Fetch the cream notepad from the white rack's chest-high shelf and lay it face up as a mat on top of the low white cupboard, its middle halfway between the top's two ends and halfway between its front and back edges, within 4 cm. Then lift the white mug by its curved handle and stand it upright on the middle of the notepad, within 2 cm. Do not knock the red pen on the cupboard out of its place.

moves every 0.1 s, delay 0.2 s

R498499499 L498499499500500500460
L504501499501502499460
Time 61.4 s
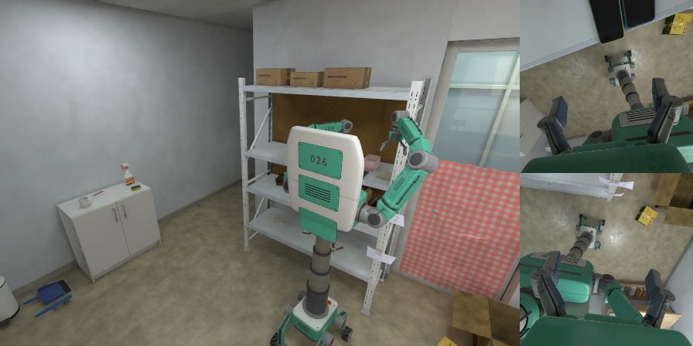C523 R700624609500600500574500432116e697611535 L652653692500600500574500432116e569616682

L514504499502504497460
L525508498503506494500
L534511498504508492460
L540513498505510491460
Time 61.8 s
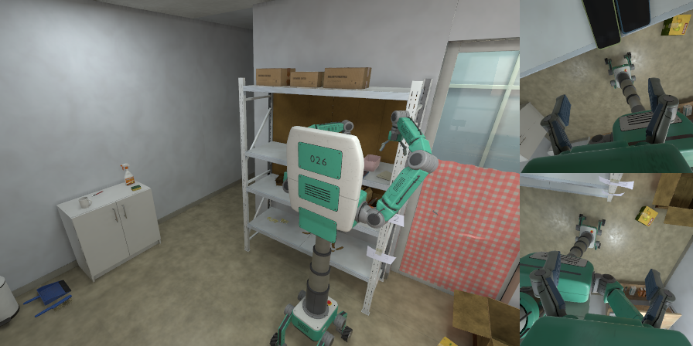C523 R699624609500600500574500432116e697611534 L656654692503600502571499429099e571616682

L546515498506512489460
L548516497507513488460e527512503
L549516497507512489469e528514503
L549517498506511489500
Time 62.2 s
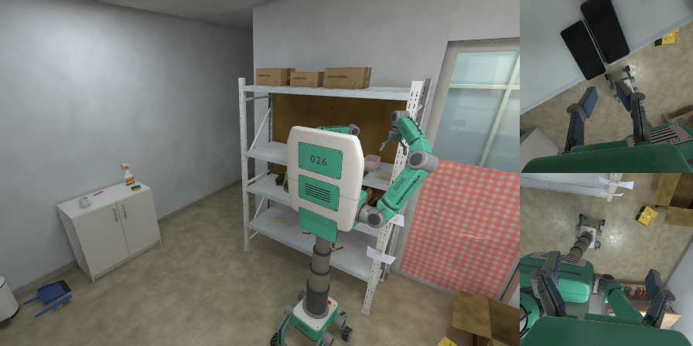C523 R700624609500600500574500432116e697611534 L675661692518598508558497419020e580619682

L549516498505511489500
L548516498505510491500
R498498500 L548516497505509492500
L547516498504508492500
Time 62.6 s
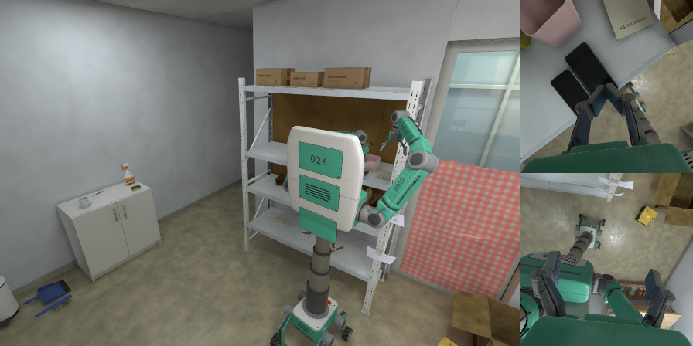C523 R700624608500600500574500432116e697611534 L697669691533594512543496410000e593625682

L544515499504506493500
L540514499503505494500
L536512498502504495500
L531511499502503496500
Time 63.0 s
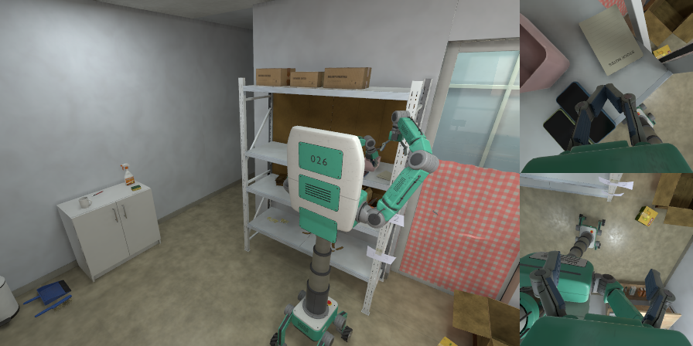C523 R700624609500600500574500432116e697611534 L719676691543589513532499405000e608635679

L526509500502503496500
L521507500502503497500
L517506500502502497500
L510503499
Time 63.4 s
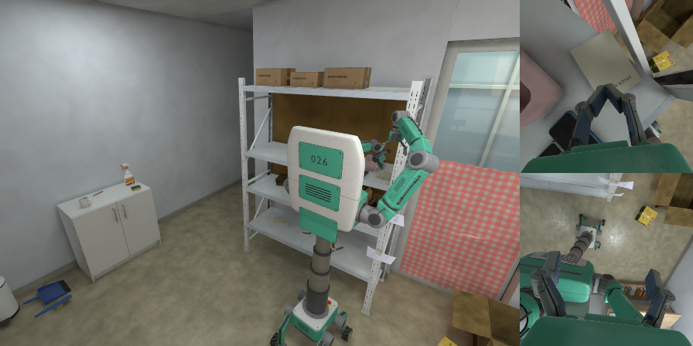C523 R700624608500600500574500432116e697611535 L733682691548587513527499404000e621646674

L502500499
hold
hold
hold
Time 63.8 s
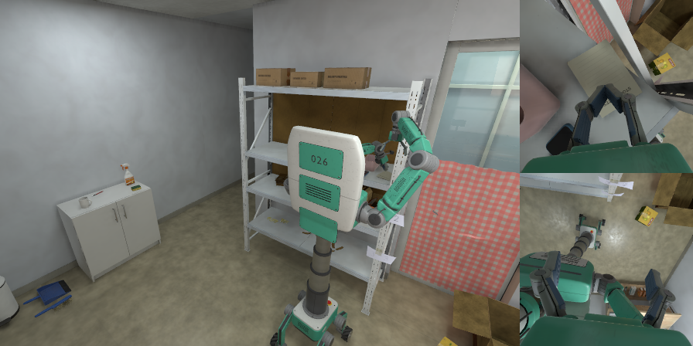C523 R700624608500600500574500432116e697611535 L738683690549586513526500403000e627653670

L497499500
L498501500
L502508501
L506515502500501500500
